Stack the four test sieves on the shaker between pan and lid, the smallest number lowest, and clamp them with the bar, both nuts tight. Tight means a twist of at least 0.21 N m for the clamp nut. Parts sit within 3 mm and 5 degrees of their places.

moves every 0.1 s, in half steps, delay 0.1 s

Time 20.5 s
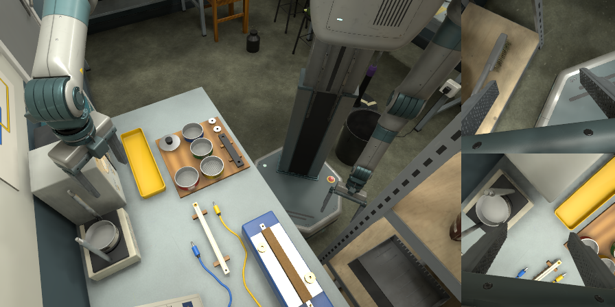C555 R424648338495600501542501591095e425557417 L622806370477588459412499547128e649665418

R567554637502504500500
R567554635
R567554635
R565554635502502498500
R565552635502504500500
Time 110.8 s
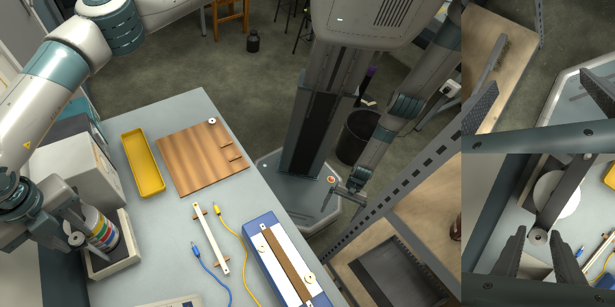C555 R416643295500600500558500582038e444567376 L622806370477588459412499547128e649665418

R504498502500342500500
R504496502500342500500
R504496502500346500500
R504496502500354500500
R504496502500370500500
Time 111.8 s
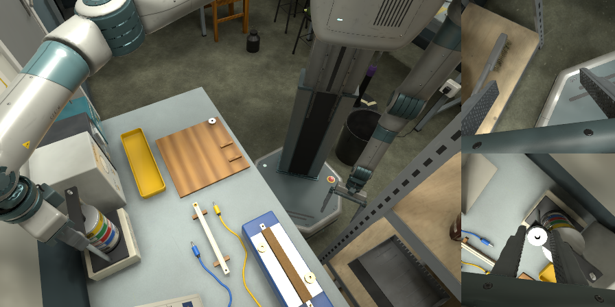C555 R417643295500600500415500552038e444567376 L622806370477588459412499547128e649665418

hold
R502498504
R502498504500506502500
R502498504500536502500
R502498504500574502500
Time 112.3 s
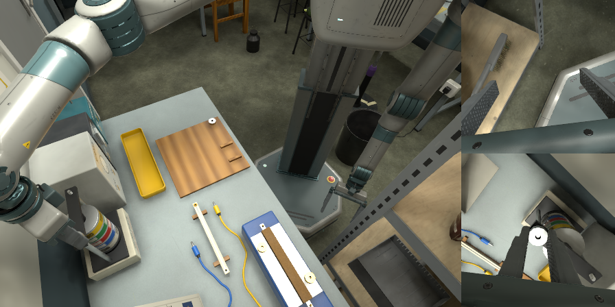C555 R417643295500600500415500552027e444567376 L622806370477588459412499547128e649665418

R502498504500610500500
R502498504500634500500
R502498504500648500500
R502498504500656502500
R502498504500658500500
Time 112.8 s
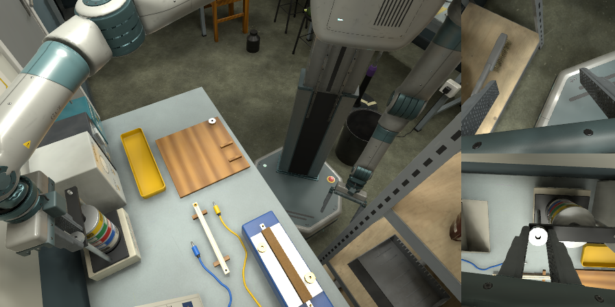C555 R417643295500600500474500596027e444568376 L622806370477588459412499547128e649665418

R502498504500658500500e504496494
R502498504500658500500
R502498504502658500500
R502498504502658500500
R502498504500658500500
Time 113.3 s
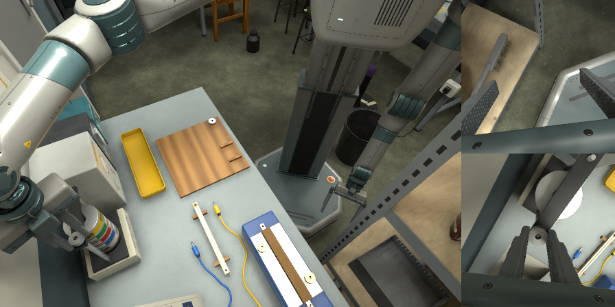C555 R417643295500600500570500571027e444567376 L622806370477588459412499547128e649665417

R502498504500658500500
R502498504500656500500
R502498504500648500500
R502498504500632500500
R502498504500594500500
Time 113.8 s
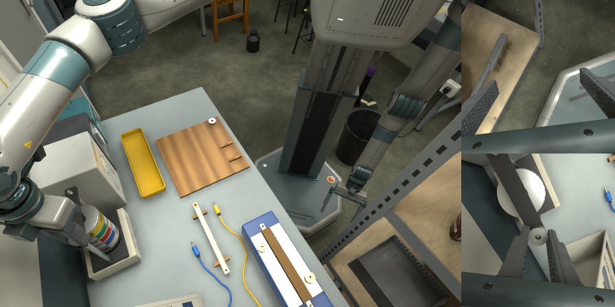C555 R417643295500600500598500478027e444567376 L622806370477588459412499547128e649665417

hold
hold
hold
hold
R502498504500502500500
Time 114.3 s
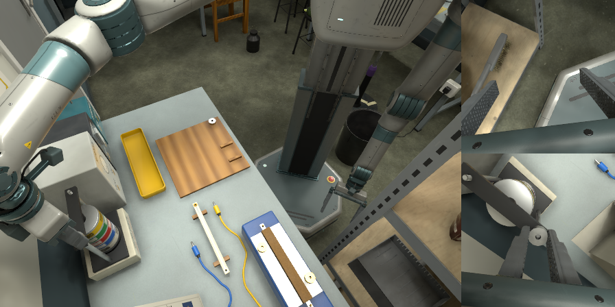C555 R417643295500600500586500449027e444568376 L622806370477588459412499547128e649665417

hold
hold
R502498504500500500515
R502498504500500500511
hold
hold
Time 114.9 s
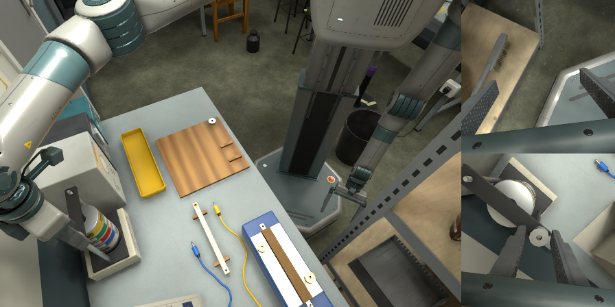C555 R416643296500600500585500448038e444568376 L622806370477588459412499547128e649665417

R504496502500494500500
R504496502500464500500
R504496502500428500500
R504496502500390500500
R502496502500366500500
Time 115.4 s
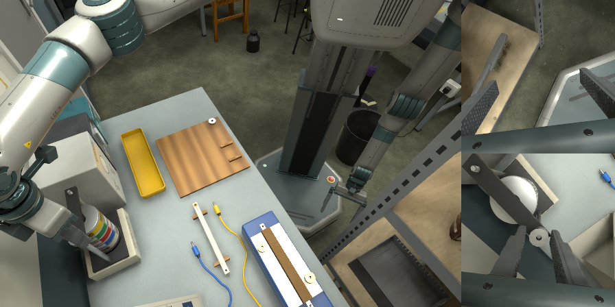C555 R416643296500600500594500467038e444568376 L622806370477588459412499547128e649665417

R502496502500354500500
R502496502500348500500
R504496502500344500500
R504496502500344500500
R504498502500344500500
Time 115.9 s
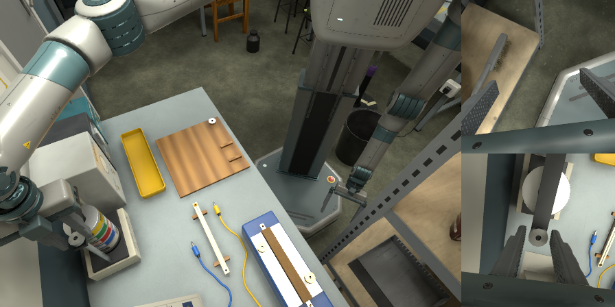C555 R416643296500600500580500560038e444568376 L622806370477588459412499547128e649665417

R502498502500344500500
R502498502500342500500
R504496502500342500500
R504496502500342500500
R504496504500346500500
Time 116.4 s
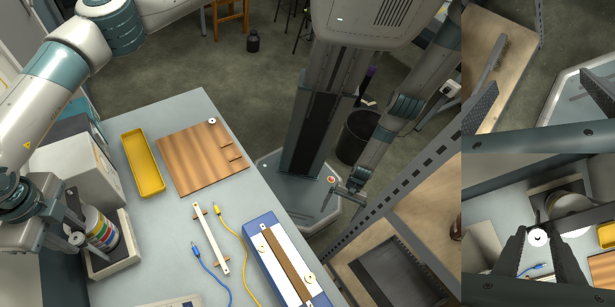C555 R416643295500600500489500599038e444568376 L622806370477588459412499547128e649665417

R502496504500354500500
R502496504500372500500
R504498502500408500500
hold
R504498502
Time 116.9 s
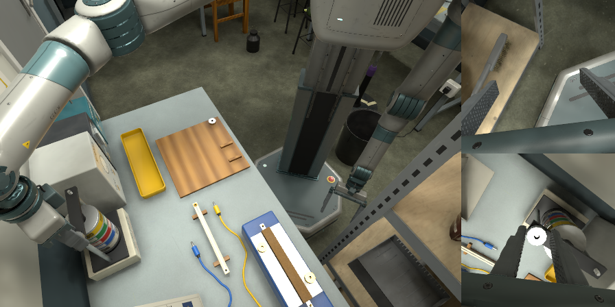C555 R416643296500600500418500557038e444567376 L622806370477588459412499547128e649665417

R502496502500492502478
R502496502
hold
hold
R502496504498506500500
R502496504500536500500
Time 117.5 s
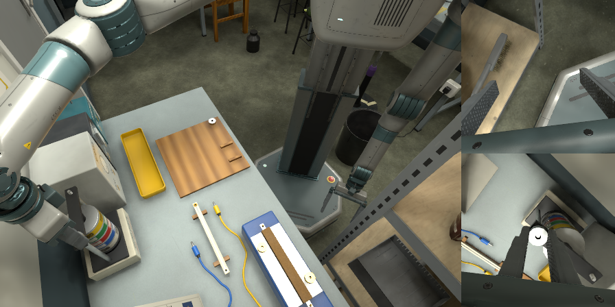C555 R417643295500600500414500552027e444568376 L622806370477588459412499547128e649665417

R502496504500572500500
R502496504500610500500
R502496504500634500500
R502496504500648500500
R500496504500654500500
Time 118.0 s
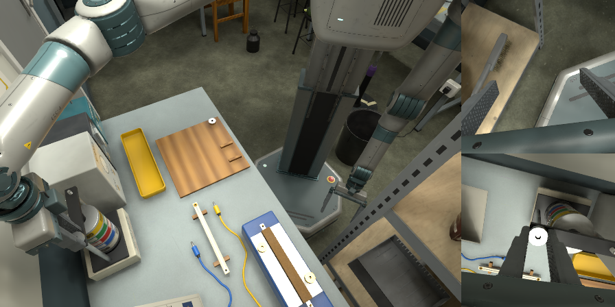C555 R417643295500600500455500590027e444568376 L622806370477588459412499547128e649665417

R500496504500656500500
R500496504500658500500e504492496
R500496504500658500500
R500496504500658500500
R500496504500658500500
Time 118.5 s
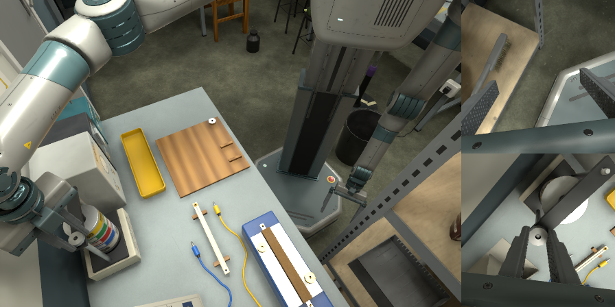C555 R417644295500600500554500584027e444567376 L622806370477588459412499547128e649665418

R502496504500658500500
R502496506500660500500
R502496506500658500500
R502496506502648500500
R502496506502630500500
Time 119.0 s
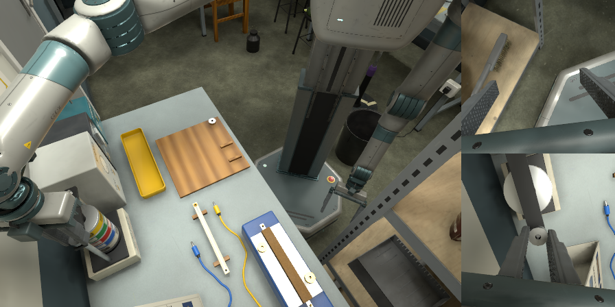C555 R417644295500600500600500496027e444567376 L622806370477588459412499547128e649665418

R502496506500592500500
R502496506500554500500
hold
hold
hold
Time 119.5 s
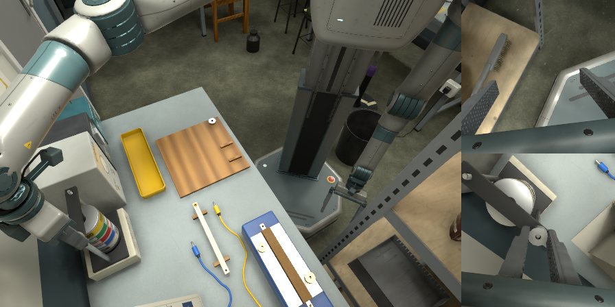C555 R417644295500600500586500449027e444567376 L622806370477588459412499547128e649665418

hold
R504496504
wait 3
R502496504500500500514
R502496504500500500511
hold
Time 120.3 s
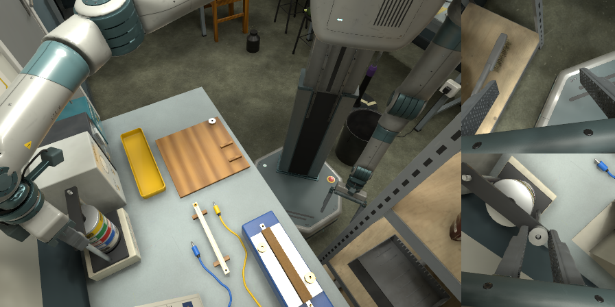C555 R416644295500600500586500448039e444567376 L622806370477588459412499547128e649665418

hold
R506498500500496500500
R506498502500472500500
R504496504500436500500
R502496504500398500500
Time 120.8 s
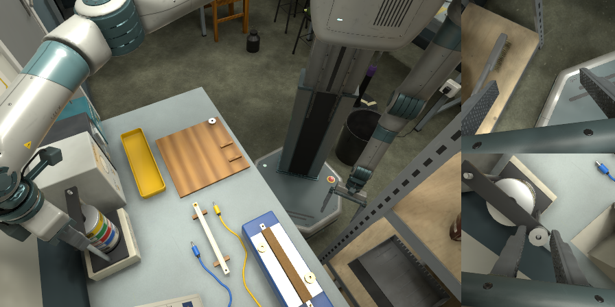C555 R417644295500600500589500454038e444567376 L622806370477588459412499547128e649665418

R502496504500370500500
R502496502500356500500
R504496502500348500500
R504496502500344502500
R504496502500344502500
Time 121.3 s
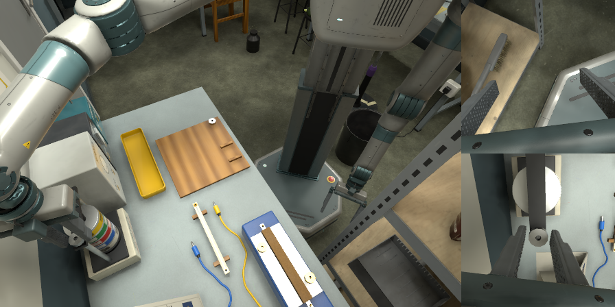C555 R416644296500600500592500538038e444567376 L622806370477588459412499547128e649665418

R502496504500344500500
R502496504500344500500
R502498502500344500500
R504498502500342500500
R504498502500342500500
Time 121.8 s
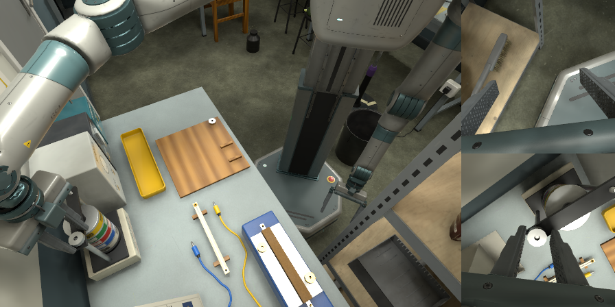C555 R416643296500600500514500599038e444567376 L622806370477588459412499547128e649665418

R504496502500344500500
R504496502500352500500
R504496502500366502500
R504496502500400502500
hold
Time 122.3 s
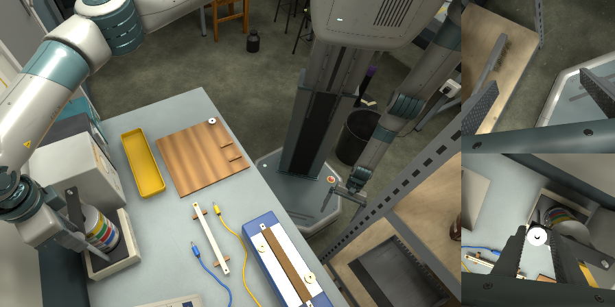C555 R417643296500600500425500566038e444567376 L622806370477588459412499547128e649665418

R502496502500472500500
R502498502500490500478
hold
R502498504
hold
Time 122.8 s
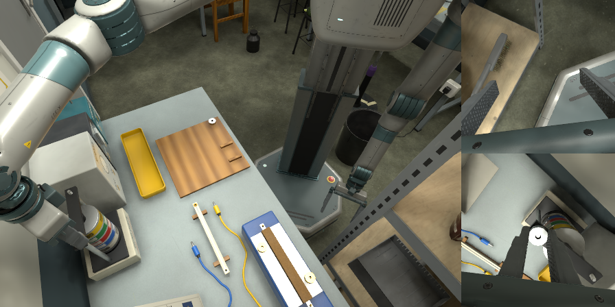C555 R417643295500600500414500551027e444567376 L622806370477588459412499547128e649665418

R502498504500502500500
R502498504500530500500
R502498504500566500500
R502498504500604500500
R502498504500630500500
R500498504500646500500
